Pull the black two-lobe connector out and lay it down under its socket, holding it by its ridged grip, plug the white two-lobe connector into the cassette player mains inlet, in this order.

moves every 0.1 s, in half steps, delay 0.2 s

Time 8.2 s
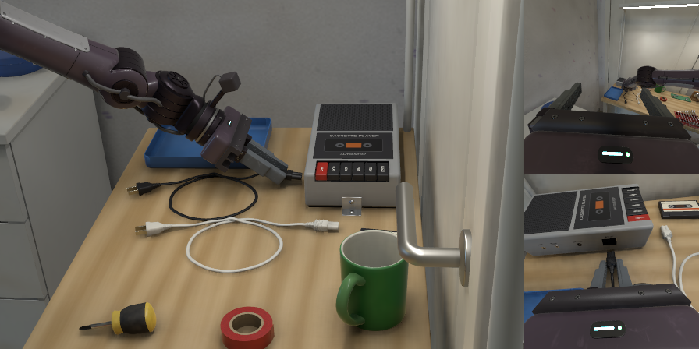C530 R499654519578562490487500401018e389566495 L316548520596508528528504404110e217603474

R499504498
hold
R499500498
hold
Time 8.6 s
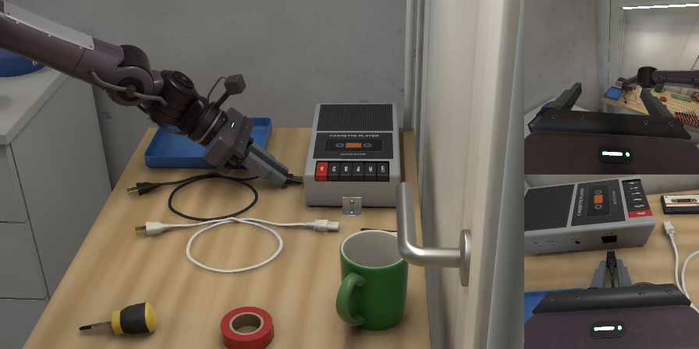C530 R499656519576564490487500401018e389567495 L316548520596508528528504404110e217603473

hold
R499500498500500500518
hold
hold
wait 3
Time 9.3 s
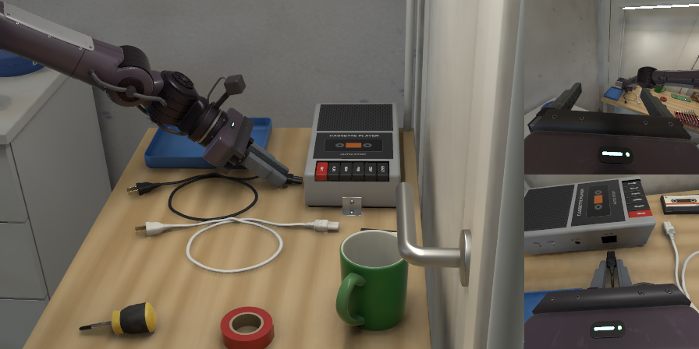C530 R499656518576564490487500401032e389568495 L315548520596508528528504404110e217603473

hold
hold
R496484500
R492466498
R487444480501500497500
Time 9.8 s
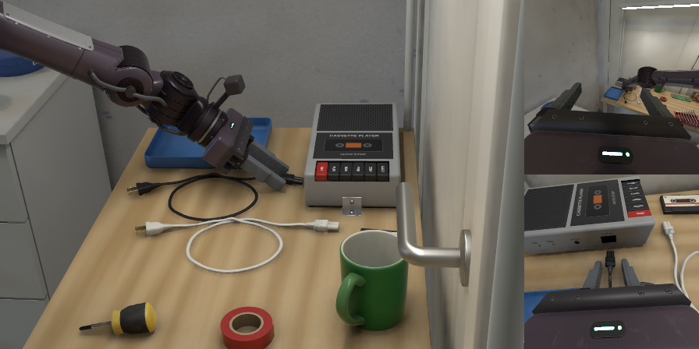C530 R498656519576564490487500401036e389568495 L316548520596508528528504404110e217603473

R485434457500502496500
R491452428499504494500
R499478404497504492500
R509494393498504489500
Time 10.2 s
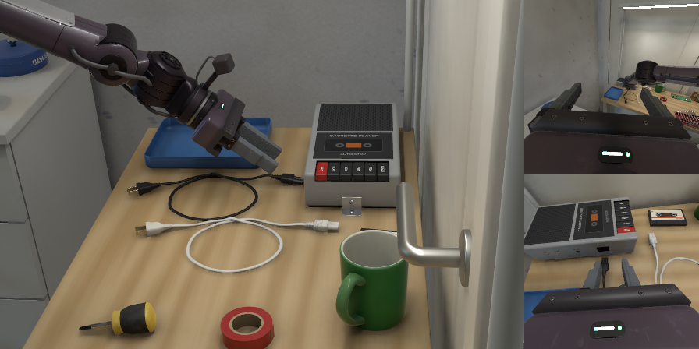C530 R496644513577563490487500401036e382559498 L316548520596508528528504404110e217603473

R519502398499506491500
R536516421499504494500
R551528449500502496500
R544528472
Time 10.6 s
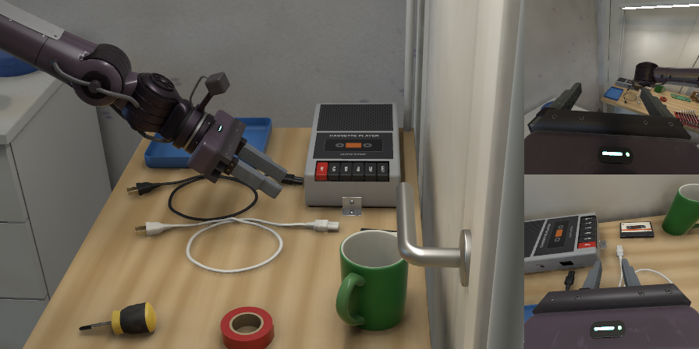C530 R499643491581557486483500401036e379560498 L316548520596508528527504404110e217603473

R530518488
R514508496
hold
hold
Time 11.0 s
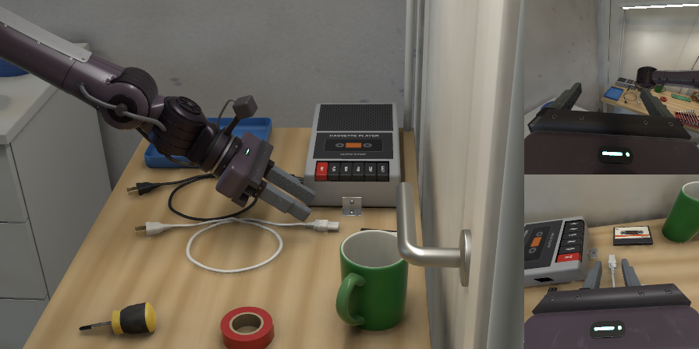C530 R508649485581556486483500402036e388567495 L316548520596508528528504404110e217603473

hold
R504510495
R508522495
R511526495
